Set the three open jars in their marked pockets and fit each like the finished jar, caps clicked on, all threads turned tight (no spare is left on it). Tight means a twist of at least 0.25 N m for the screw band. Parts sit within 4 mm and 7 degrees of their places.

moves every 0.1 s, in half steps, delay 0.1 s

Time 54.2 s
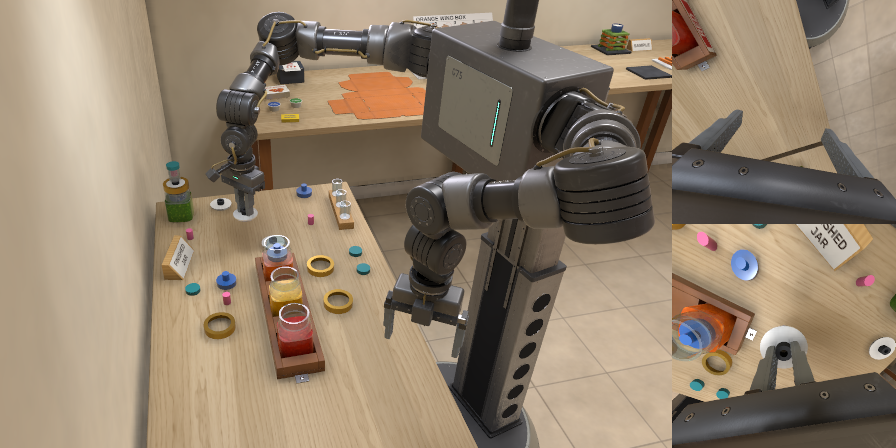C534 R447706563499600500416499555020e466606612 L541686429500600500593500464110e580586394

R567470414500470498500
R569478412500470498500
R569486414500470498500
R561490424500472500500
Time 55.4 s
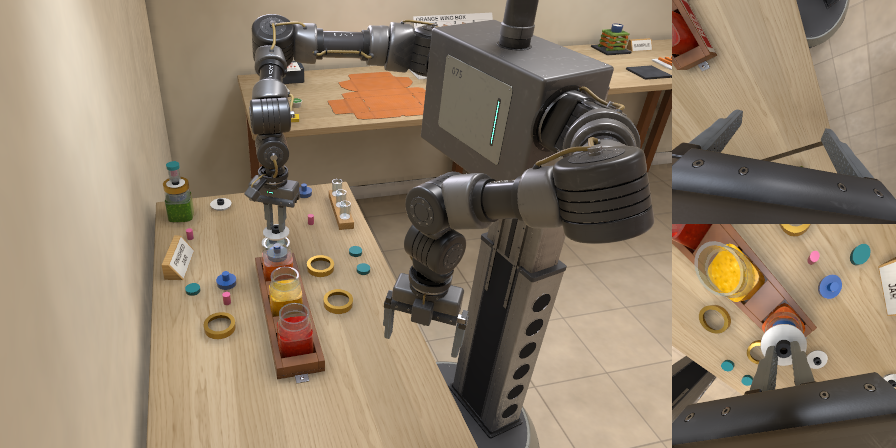C534 R467702538500600500404500528020e465604592 L541686429500600500593500464110e580586394

R500546502
R498532502
R498518502
R500506500
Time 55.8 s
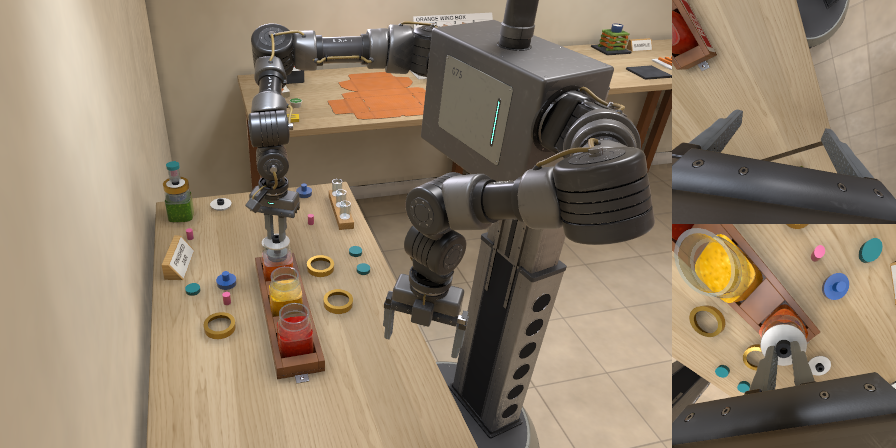C534 R467708538500600500404500527020e465608591 L540686429500600500593500464110e580586394

hold
hold
hold
R500504500500500500514
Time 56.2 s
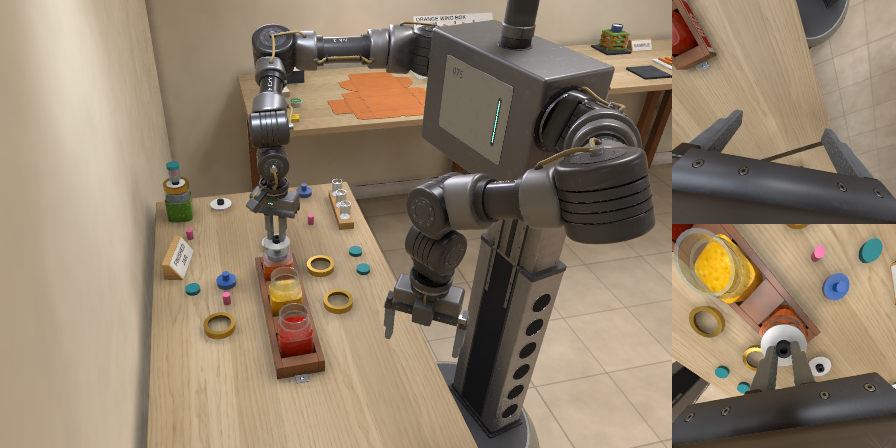C534 R467708538500600500404500527020e465609591 L541686429500600500593500464110e580586394

hold
hold
hold
R500486502
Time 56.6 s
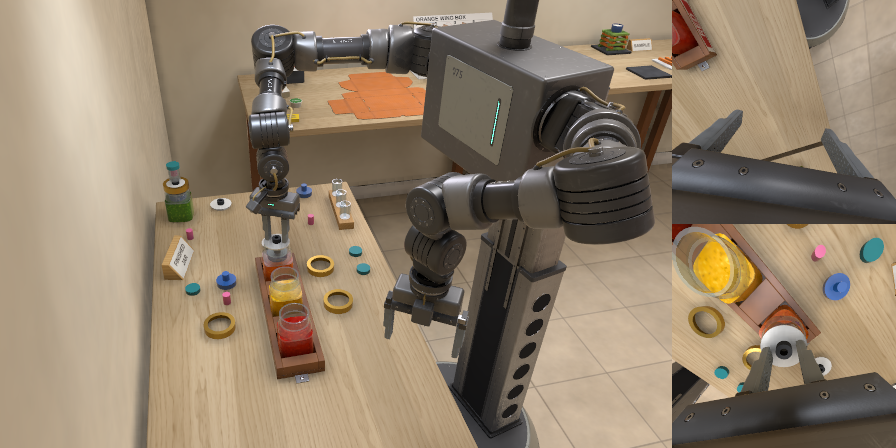C534 R467709538500600500404500527034e465609591 L540686429500600500593500464110e580586394

R500466502
R500452500
R500452500
R500466500
